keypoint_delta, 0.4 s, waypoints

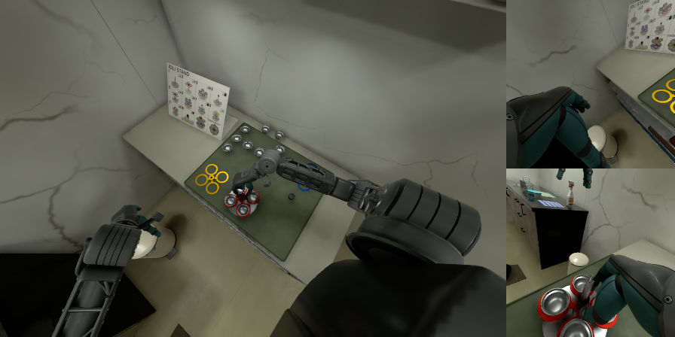R -50 734 247, -3 95 -31, -100 0 10, 20, tips 15 23 124, 15 72 125, 6 43 73, -10 40 65. L -346 566 95, 0 100 0, 76 0 -65, 96, tips 15 12 123, 21 -106 124, 4 -106 125, -13 -107 122. Base. Camera 1673, 0 89 45, 100 0 0

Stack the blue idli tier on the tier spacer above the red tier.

R653502550463499489468499529t500498500i500501500m500500500r500500500 L500500500 B500500500
